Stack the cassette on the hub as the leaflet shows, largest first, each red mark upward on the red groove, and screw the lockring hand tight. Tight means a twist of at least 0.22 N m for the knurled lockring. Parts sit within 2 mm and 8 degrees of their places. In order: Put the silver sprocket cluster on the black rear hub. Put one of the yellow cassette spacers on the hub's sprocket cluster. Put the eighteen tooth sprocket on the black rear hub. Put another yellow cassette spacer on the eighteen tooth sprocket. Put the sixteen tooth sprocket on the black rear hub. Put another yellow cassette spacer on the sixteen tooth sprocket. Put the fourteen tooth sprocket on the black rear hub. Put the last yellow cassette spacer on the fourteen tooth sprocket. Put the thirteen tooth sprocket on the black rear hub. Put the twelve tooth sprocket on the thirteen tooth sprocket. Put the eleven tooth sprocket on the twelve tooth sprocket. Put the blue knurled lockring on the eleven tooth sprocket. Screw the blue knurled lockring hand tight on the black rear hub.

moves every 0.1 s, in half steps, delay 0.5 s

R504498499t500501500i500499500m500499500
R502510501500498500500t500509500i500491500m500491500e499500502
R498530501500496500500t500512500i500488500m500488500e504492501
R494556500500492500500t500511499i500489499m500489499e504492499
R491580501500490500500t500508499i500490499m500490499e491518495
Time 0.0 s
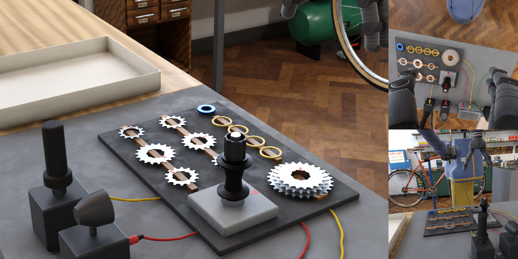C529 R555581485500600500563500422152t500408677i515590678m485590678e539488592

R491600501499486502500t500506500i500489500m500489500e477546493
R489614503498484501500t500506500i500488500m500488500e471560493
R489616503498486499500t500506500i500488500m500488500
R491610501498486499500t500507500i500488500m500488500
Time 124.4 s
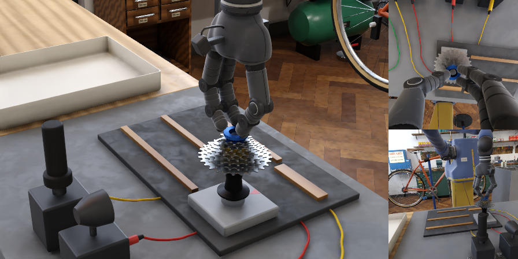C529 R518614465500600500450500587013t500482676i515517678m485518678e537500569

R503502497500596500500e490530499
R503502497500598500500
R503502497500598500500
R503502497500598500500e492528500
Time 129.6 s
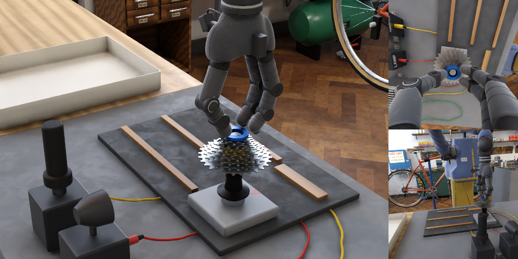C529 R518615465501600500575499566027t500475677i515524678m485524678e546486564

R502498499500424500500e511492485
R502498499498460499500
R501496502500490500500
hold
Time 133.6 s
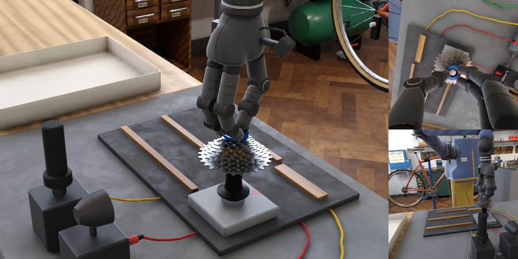C529 R518615464500600500427500431014t500481677i515517678m485518678e532514571

R502498499500496500500t500516493i500488495m500489496
R502498499500490500500t500506497i500497498m500496498e504492493
R502498499500478500500t500496500i500505500m500504500
R504498499500450500500t500494500i500507500m500506500
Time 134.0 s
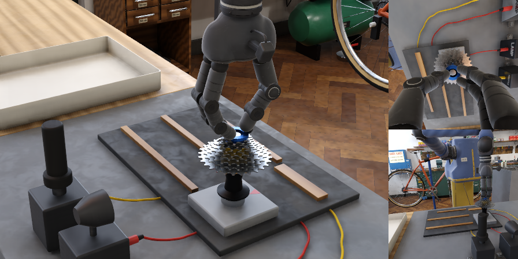C529 R517615465500600500406500465014t500481677i515517678m485518678e531517571

R504498499499420502500t500493500i500507500m500506500e506486495
R504498499499408502500t500493500m500503500
R504496499500406500500i500501500
R504496501500404500500t500498500e509480492
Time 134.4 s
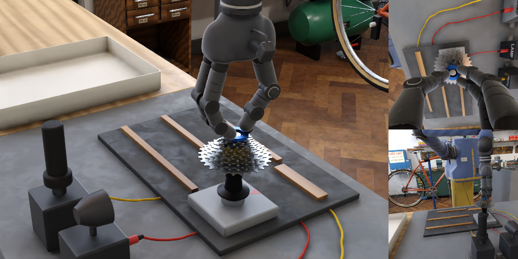C529 R517615465500600500408500462014t500481677i515517678m485518678e532515571

R504496499500404500500t500501500
R504496499500402500500t500502500e509480492
R504498501500400500500
R504498501500402500500e511476493
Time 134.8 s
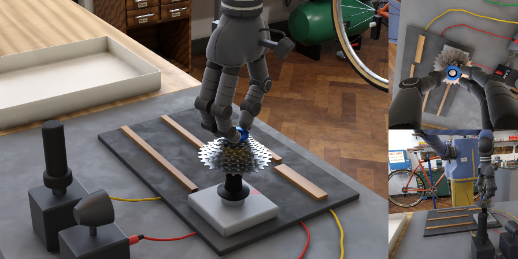C529 R518615464500600500440500420027t500474676i515524678m485524678e533511571

R504496501500402500500
R504494499500400500500
R502498499500400500500e514478490
R502496499500402500500
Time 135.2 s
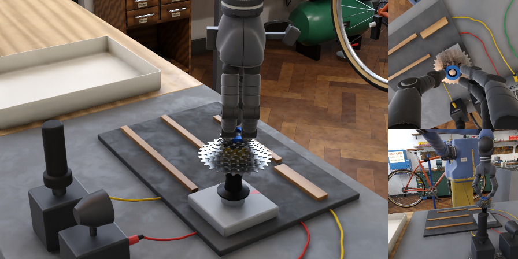C529 R518615464500600500509500400028t500473676i515524678m485524678e535506570

R504496501500404500500e516474490
R504496501498404499500
R504498501498402499500e518472489
R501496502500402500500
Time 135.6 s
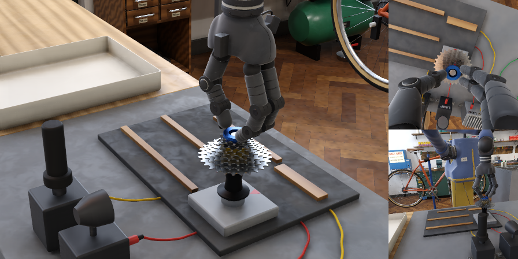C529 R518615465500600500576500434027t500474676i515524678m485524678e537500569

R502496501499402502500
R502496501499400502500
R503498503500400500500e523472480
R502496501500398500500
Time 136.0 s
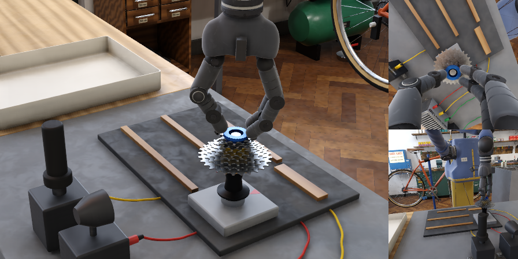C529 R518615465501600500600499504027t500474676i515524678m485524678e541493567

R502496499500396500500
R502496501498396499500e526472477
R502498501498402499500
R502496501500406500500e518486482
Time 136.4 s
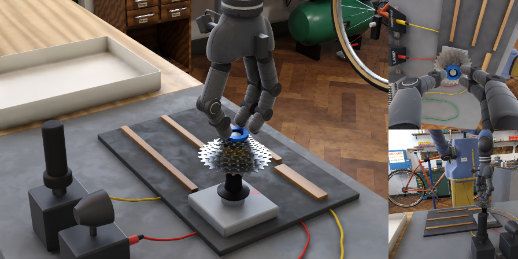C529 R518615465500600500570500572027t500474676i515524678m485524678e546486564

R504496501500436500500
R502496501500476500500
hold
hold
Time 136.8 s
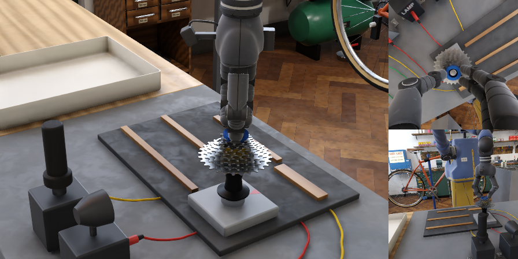C529 R518615465501600500498500600027t500474676i515524678m485524678e553478560

Rt500501500i500499500m500499500e487516502
Rt500504500i500495500m500496500
R502498501500504500500e482522505
R504498499500508500500t500504500i500495500m500496500e482524505
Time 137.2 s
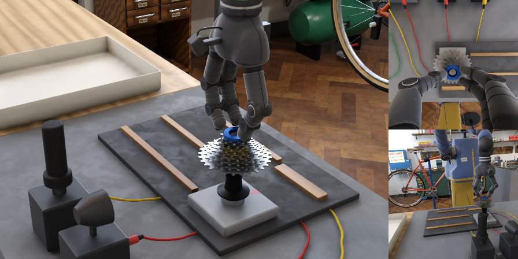C529 R518615465500600501452500588027t500474676i515524678m485524678e556475558

R504498499500516500500t500504500i500495500m500496500e492514498
R504498499499530502500t500504500i500495500m500496500
R504498499499562502500t500504500i500501500m500496500
R504498499500590500500t500504500i500500499m500501500e472536510
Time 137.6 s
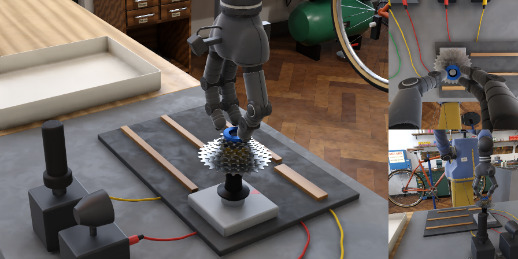C529 R517615465500600500452500588025t500476676i515522678m485523678e555476559

R504498499501600498500t500500499i500497499m500499500
R504500499502602501500t500506498i500492498m500494498
R504498501502602501500t500513495i500487496m500488496e472540508
R504498499500600500500t500518492i500484494m500484494
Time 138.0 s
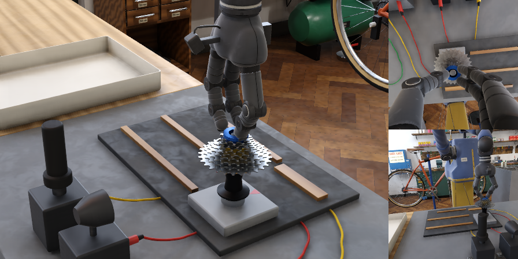C529 R517615465500600500465500594015t500480676i515518679m485518678e553478560

R505500497500602500500
R505500497500602500500e480540504
R503500497500600500500
R503498497500600500500
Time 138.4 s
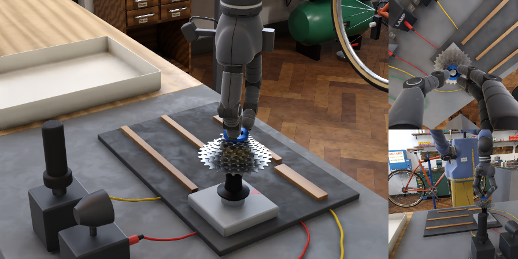C529 R518615465500600500536500593014t500482676i515518678m485519678e547485564

R503498497500598500500e480536502
R503500497500596500500
R503500497500598500500
R503498497500596500500e487532500
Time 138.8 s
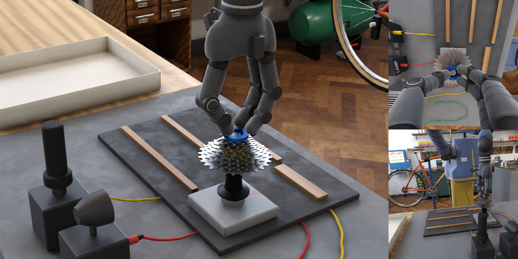C529 R518615465500600500591500542014t500482676i515517678m485518678e542492567

R501498498500598500500
R501498498499596502500
R501498498499596502500e488532498
R501498498500596500500
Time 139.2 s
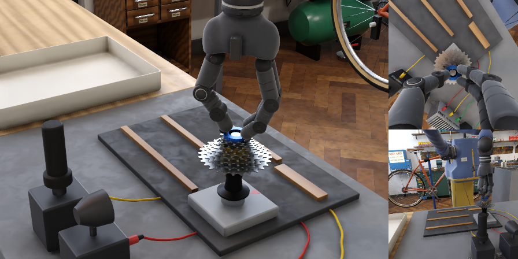C529 R518615465500600500595500467014t500482676i515517678m485518678e538499569

R501498498500596500500e491528495
R501498498500596500500
R500498500499596502500e492524498
R500498500499596502500
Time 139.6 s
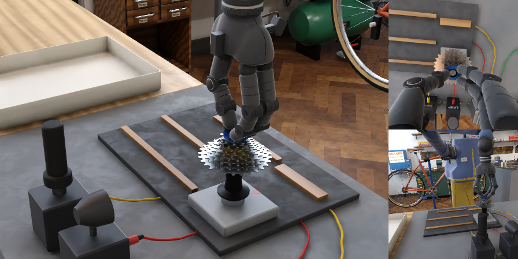C529 R518615465500600500548500412014t500482676i515517678m485518678e535506570

R502498501500598500500
R502498501500598500500e493526496
R502498501500584500500
R502498501500546500500
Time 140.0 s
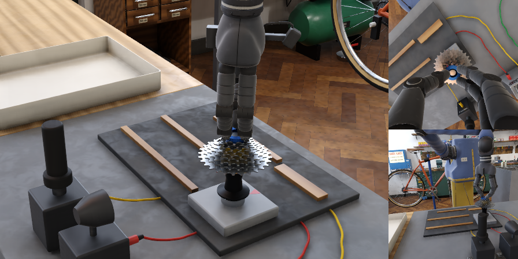C529 R518615464500600500476500403014t500481676i515517678m485518678e533511571

hold
R504498501502502501500
hold
hold
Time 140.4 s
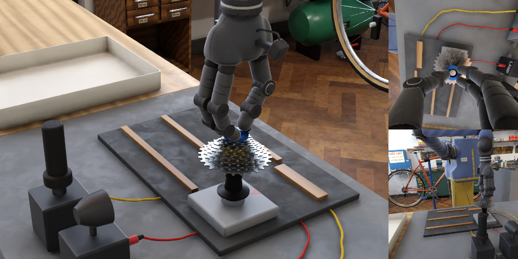C529 R518615464500600500416500446014t500481676i515517678m485518678e531516571

R502498501500498500500t500518492m500486494e503494497
R502498501500496500500t500511495i500492496m500492496e506486495
R504498501500490500500t500500499i500501499m500501499e504492495
R504498501500478500500t500494500i500507500m500506500e501496496
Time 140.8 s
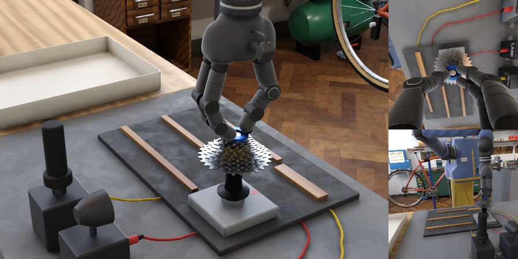C529 R517615464500600500407500464014t500481676i515517678m485518678e531517571

R502498499499450502500t500492500i500507500m500506500
R502498499499420502500t500492501
R504498499500408500500t500495501m500502500e509482492
R504496499500404500500t500497501
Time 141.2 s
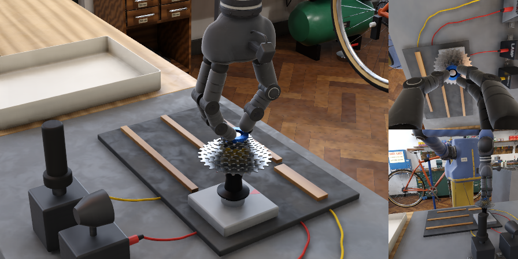C529 R517615464500600500407500463014t500481676i515517678m485518678e531515571

R504494499500404500500
R504496499500406500500t500501500e509480490
R504498499500406500500t500502500
R504496499500404500500
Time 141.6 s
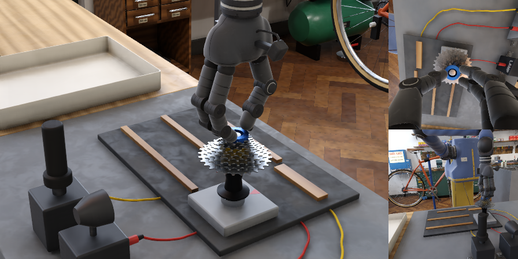C529 R517615465500600500427500432026t500475676i515523678m485524678e532513571

R504498499500404500500t500502500e511478493
R504496501500402500500
R504496499500402500500
R502498501500400500500e513476491
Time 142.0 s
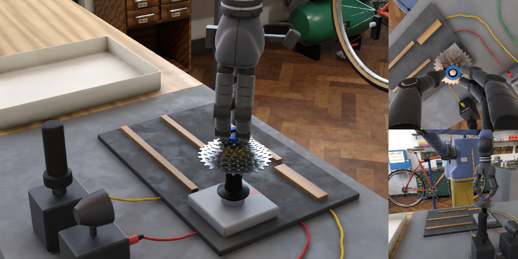C529 R518616465500600500490500400029t500472677i515524678m485524678e534507570

R502496501498402499500
R504496501498402499500
R504496501499402502500e517472486
R504498501499400502500
